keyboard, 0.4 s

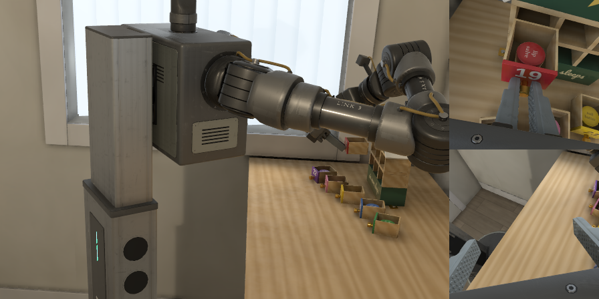R 292 364 1370, -49 62 62, 79 1 61, 110. L 402 565 1734, 81 59 -4, -5 0 -100, 12. Base. Camera 693, 1 32 95, 100 -4 0

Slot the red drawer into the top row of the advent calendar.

L> d9 r1 w1 j1 x12
